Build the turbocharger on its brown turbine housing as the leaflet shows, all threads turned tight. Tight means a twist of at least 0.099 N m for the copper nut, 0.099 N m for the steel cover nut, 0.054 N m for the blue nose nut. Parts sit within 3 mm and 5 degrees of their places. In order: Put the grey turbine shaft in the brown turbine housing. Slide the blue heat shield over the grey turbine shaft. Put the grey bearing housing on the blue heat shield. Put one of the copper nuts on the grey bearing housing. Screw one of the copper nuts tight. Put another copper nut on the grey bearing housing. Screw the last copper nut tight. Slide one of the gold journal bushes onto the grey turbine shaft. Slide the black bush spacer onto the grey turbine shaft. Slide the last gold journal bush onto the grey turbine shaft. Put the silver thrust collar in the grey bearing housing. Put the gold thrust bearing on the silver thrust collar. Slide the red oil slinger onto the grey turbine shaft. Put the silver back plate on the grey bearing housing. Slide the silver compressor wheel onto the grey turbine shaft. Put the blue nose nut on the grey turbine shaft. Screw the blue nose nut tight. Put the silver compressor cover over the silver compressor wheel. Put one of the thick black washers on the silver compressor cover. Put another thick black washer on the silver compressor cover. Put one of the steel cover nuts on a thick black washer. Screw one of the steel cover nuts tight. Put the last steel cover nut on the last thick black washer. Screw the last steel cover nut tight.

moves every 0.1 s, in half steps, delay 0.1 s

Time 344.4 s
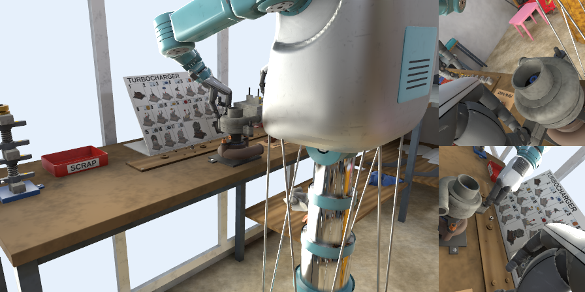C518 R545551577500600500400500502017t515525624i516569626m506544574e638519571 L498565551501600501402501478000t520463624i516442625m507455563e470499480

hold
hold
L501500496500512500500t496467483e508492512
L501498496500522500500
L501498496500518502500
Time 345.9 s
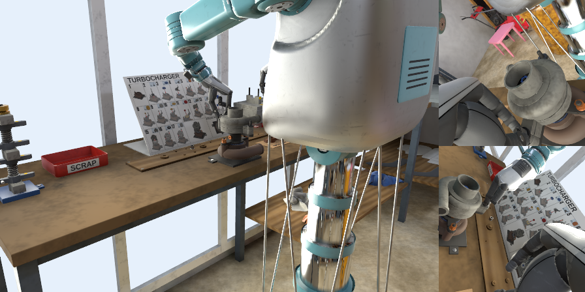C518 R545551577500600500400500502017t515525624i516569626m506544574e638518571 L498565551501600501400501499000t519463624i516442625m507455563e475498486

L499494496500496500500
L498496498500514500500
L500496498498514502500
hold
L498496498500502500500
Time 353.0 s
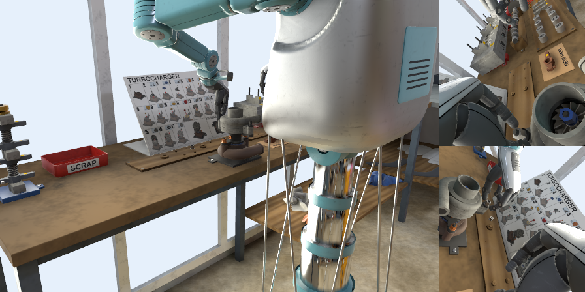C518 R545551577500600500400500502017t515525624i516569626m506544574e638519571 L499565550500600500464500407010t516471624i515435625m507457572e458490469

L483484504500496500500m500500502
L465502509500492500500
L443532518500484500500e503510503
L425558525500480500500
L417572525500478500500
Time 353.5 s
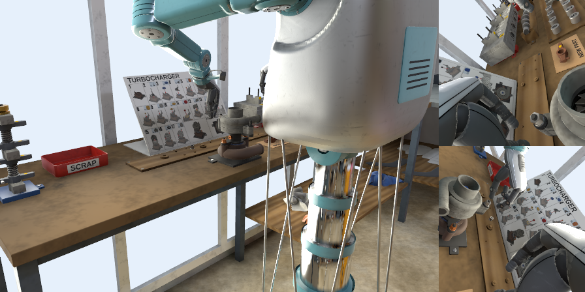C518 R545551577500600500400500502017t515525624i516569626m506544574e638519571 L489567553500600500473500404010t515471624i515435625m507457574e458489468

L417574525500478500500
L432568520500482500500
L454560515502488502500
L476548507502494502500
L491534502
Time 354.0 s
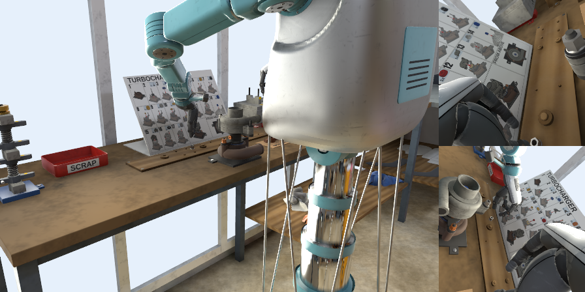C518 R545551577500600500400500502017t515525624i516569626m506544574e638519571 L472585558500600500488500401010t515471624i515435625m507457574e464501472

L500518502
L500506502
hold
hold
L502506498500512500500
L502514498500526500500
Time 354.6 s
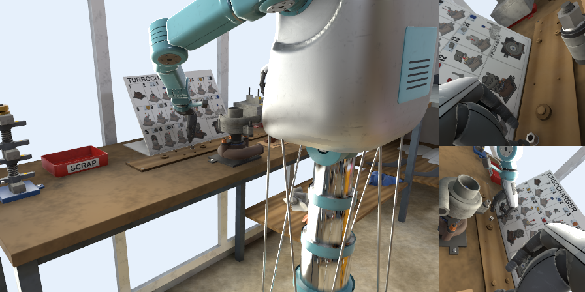C518 R545551577500600500400500502017t515525624i516569626m506544574e638519571 L471588559500600500488500401010t515471624i515435625m507457574e466504473

L502520498500538500500
L502524498500542500500
L502526498500530500500
L502524500t500498500i500501500
L500514500t500496500i500504500
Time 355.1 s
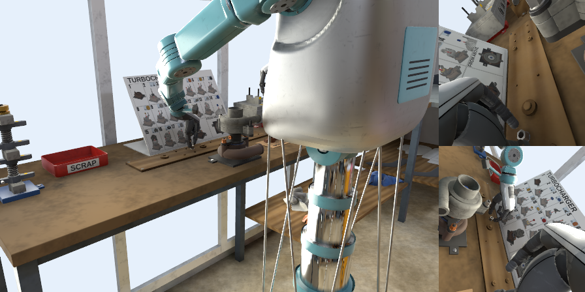C518 R545551577500600500400500502017t515525624i516569626m506544574e638519571 L472594558500600500461500408010t515471624i515435625m507457574e473513475

hold
Lt499496500i500504500
Lt500496500i501504500
Lt500496500i501504500
Lt500501500i500501500
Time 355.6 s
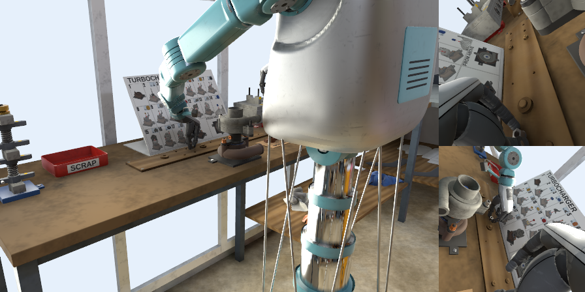C518 R545551577500600500400500502017t515525624i516569626m506544574e638519571 L472595558500600500460500408003t515466624i516440625m507457574e475514476

Lt500497499i500504499m500500499
L500502500t501493497i501507497m500500497
Li501506498
L500498500t501492498i501507498m500500497
L500488500m500500497
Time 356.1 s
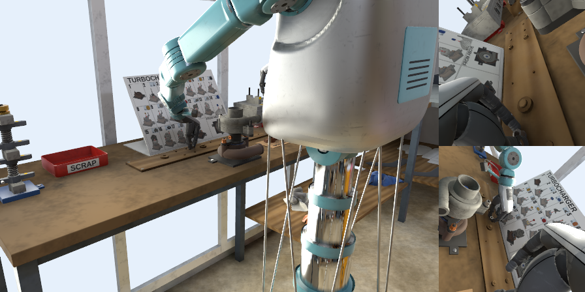C518 R545551577500600500400500502017t515525624i516569626m506544574e638519571 L472595558500600500460500408001t515465624i516441625m507457572e475514476

L501474496500502500500m500500497
L508462483500504500500m500500497
L515452468500508500500e444460457
L527446442500514498500m500500497e435450439
L536440420500520498500
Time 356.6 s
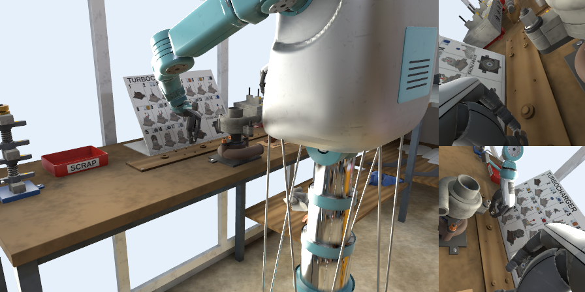C518 R545551577500600500400500502017t515525624i516569626m506544574e638519571 L474588555499600500457500410001t515465624i516441625m507457568e467508470

L540434408498522498500m500500497
L543432407498524498500
L545432407498524500500e462450428
L545432407498524500500m500499498e470450430
L553434413498526498500e479458438
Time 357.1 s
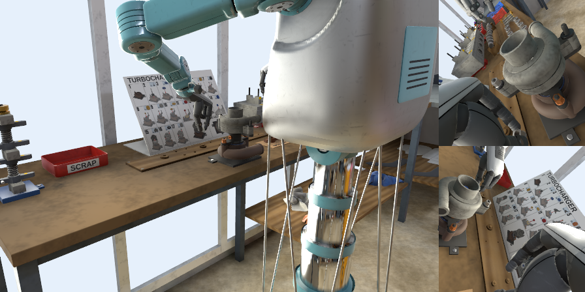C518 R545551577500600500400500502017t515525624i516569626m506544574e638519571 L484570532500600500440500420001t515465624i516441625m507457564e452494450

L567440428500528498500
L590456464498528500500
L607472498498528500500
L608488523498526500500
L595496535500520500500e524506587
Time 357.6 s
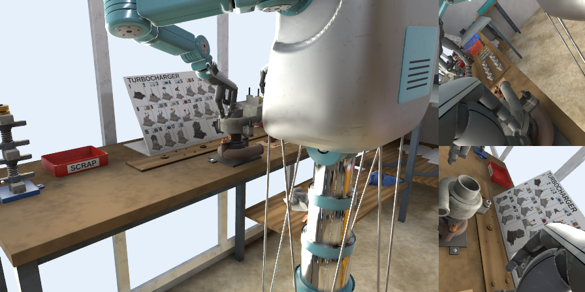C518 R545551577500600500400500502017t515525624i516569626m506544574e638519571 L505557518500600500423500437001t515465624i516441625m507455563e450488446

L571504530500514500500e524506571
L547508518500510498500e519512545
L525516509e511512523
L507518504e506510510
L500512500e502508500
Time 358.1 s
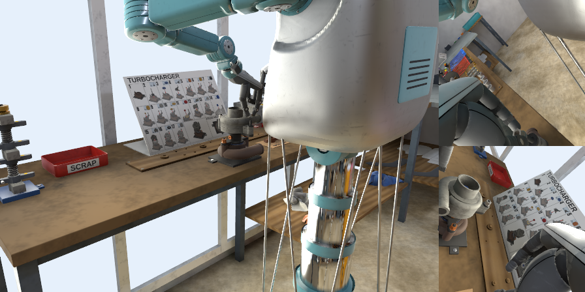C518 R545551577500600500400500502017t515525624i516569626m506544574e638519571 L522558524500600500415500447001t515465624i516441625m507455563e455490461

hold
L500500500
hold
hold
L500506502
L502514502
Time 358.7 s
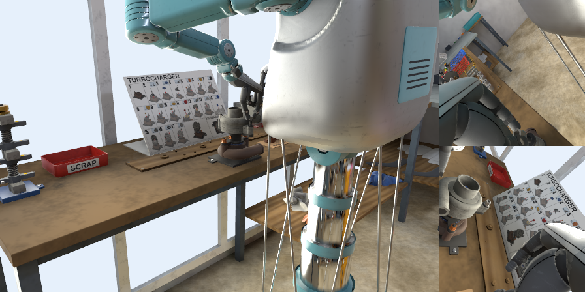C518 R545551577500600500400500502017t515525624i516569626m506544574e638519571 L522560524501600500415500447001t515465624i516441625m507455563e455491461

L502518500
L500516500
L500510500
hold
hold
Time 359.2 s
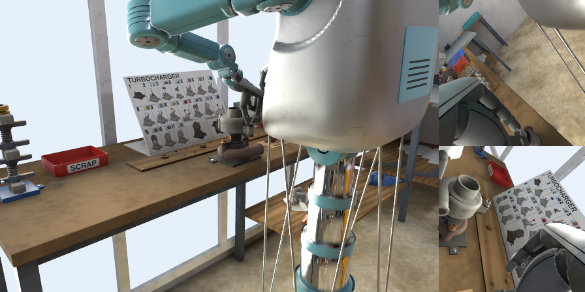C518 R545551577500600500400500502017t515525624i516569626m506544574e638519571 L522564524501600500415500447002t516466624i516441625m507455563e456493462

Lt500496499i501503499
Lt500499500i500499500
Lt500501500
Lt500502500i499498500
Lt500502500i499498500
Lt500503500i500497500
Li500498500
Lm500502503
Li500499500m500501507
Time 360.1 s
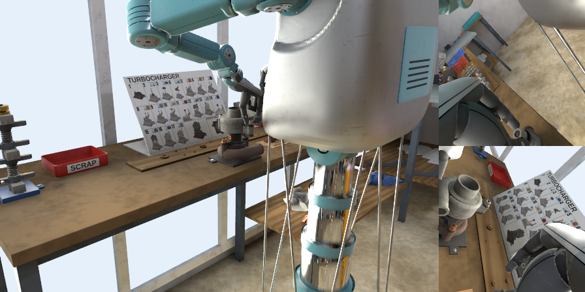C518 R545551577500600500400500502017t515525624i516569626m506544574e638519571 L522564524501600500415500447008t515469625i516437625m507456563e456493462

Lm500501505
L500492500t500501500m499498505
L500480500m499500505
L505476507500494502500
L518482522500482502500m500501503
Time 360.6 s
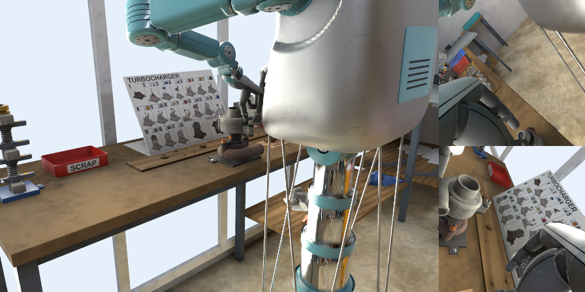C518 R545551577500600500400500502017t515525624i516569626m506544574e638519571 L522561524500600500416500446009t515470624i516436625m506457571e456492462

L524490532500474500500m500500502
L524498532500476500500
L514512521500484500500m500499501
L504528509502492500500
L499530496
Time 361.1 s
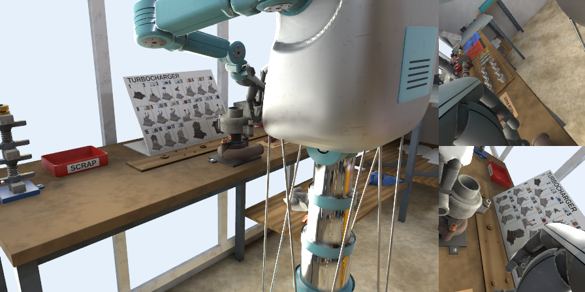C518 R545551577500600500400500502017t515525624i516569626m506544574e638519571 L527561531500600500427500432009t515470624i516436625m506457574e459494467

L500516482500500500500
L499506477
L499504475
L497504477t504507502
L490504479t504511503
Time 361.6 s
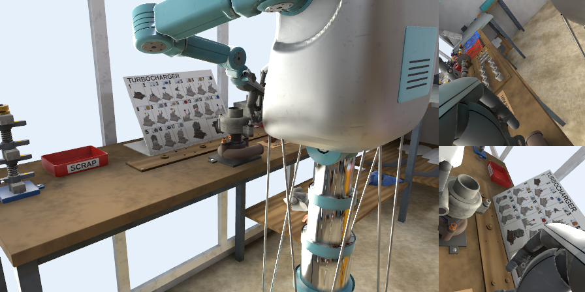C518 R545551577500600500400500502017t515525624i516569626m506544574e638519571 L527564528500600500427500432000t513462622i516436625m506456574e458496465

L483504484t503513503e491492486
L477506491t500516503e490488488
L477504501t496516503
L481500510t494511501
L488492508t495503500
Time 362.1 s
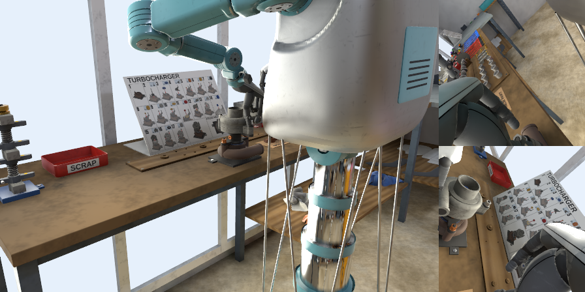C518 R544551577500600500400500502017t515525624i516569626m506544574e638519571 L524564526500600500427500432015t518476625i516436625m506456574e456495462

L489480496t498495499
L498474491t500493499
L518478502t501493499
L531490517
L526502532t500498500
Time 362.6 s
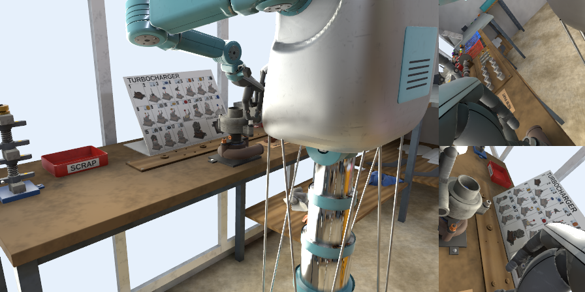C518 R544551577500600500400500502017t515525624i516569626m506544574e638519571 L525559526500600500427500432010t515471624i516436625m506456574e456492462

L512514529
L502526517
L498526500
L499514484
L499504475
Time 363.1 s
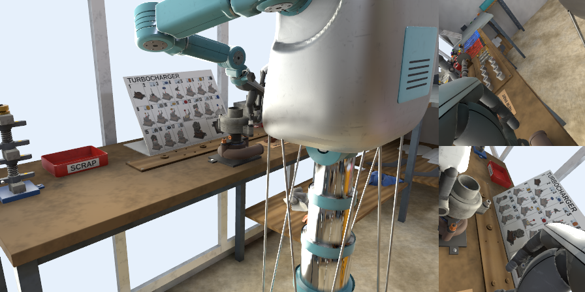C518 R545551577500600500400500502017t515525624i516569626m506544574e638519571 L527564531500600500427500432007t514468624i516436625m506456574e459495467

L499502475t502504501
L496504479t503507502
L490504479t503510502
L483506484t503513503
L477506493t501516503
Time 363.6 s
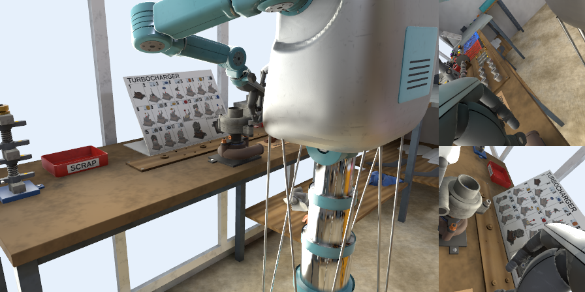C518 R545551577500600500400500502017t515525624i516569626m506544574e638519571 L527564526500600500427500432000t517460622i516436625m506456574e458496464

L477502501t497518504
L479500510t494513502
L486492507t494506501
L489480496t498496499
L500474492t500492499
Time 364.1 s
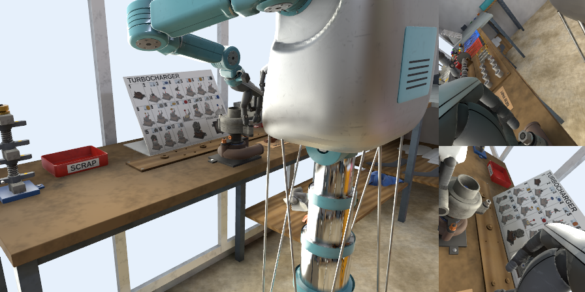C518 R545551577500600500400500502017t515525624i516569626m506544574e638519571 L522563526500600500427500432018t515479626i516436625m506456574e456495462

L518478502e503488515
L529490518t500495499e512494531
L526502532
L514514530
L503526515
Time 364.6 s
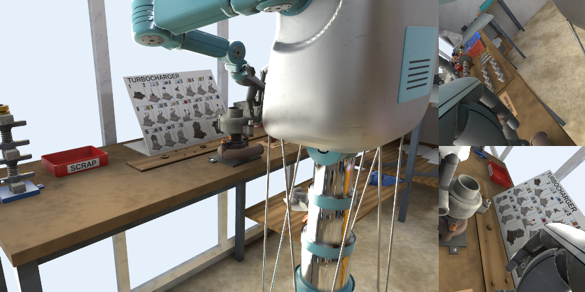C518 R545551577500600500400500502017t515525624i516569626m506544574e638519571 L527560530500600500427499432009t515470624i516436625m506456574e458492466

L497526497
L499514484
L500504482
L501504486t502504501
Lt503506502
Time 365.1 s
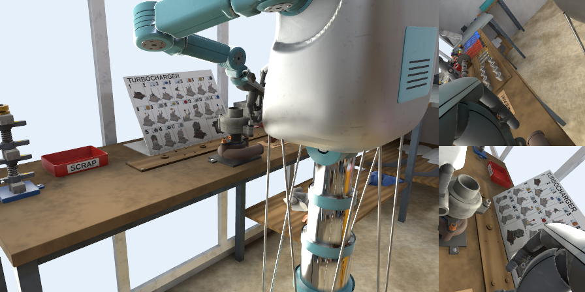C518 R545551577500600500400500502017t515525624i516569626m506544574e638519571 L527564529500600500427500432004t513465623i516436625m506456574e458495466

L497504493t503508502
Lt503509502
L495504493t503510502
L497506485t503511503
L494508480t503513503
L488508479t502514503
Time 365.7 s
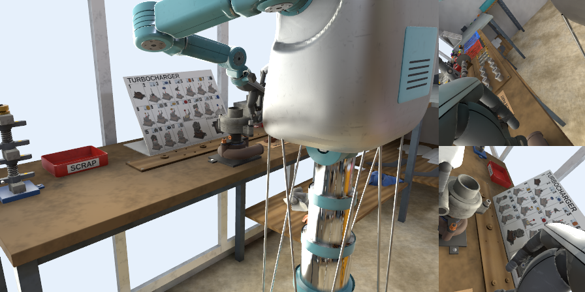C518 R545551577500600500400500502017t515525624i516569626m506544574e638519571 L528564528500600500427500432003t516464623i516436625m506456574e458496465

L481506486t500515502
L477502495t496512501
L483500504t496504500
L488500510t497495499
L490492506t498492499
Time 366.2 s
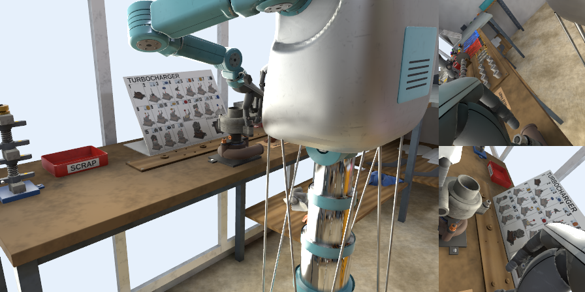C518 R544551577500600500400500502017t515525624i516569626m506544574e638519571 L524565526500600500427500432018t517479626i516436625m506456574e456495462

L489478494t499492499
L498474491
L518480502
L531490519
L526502532
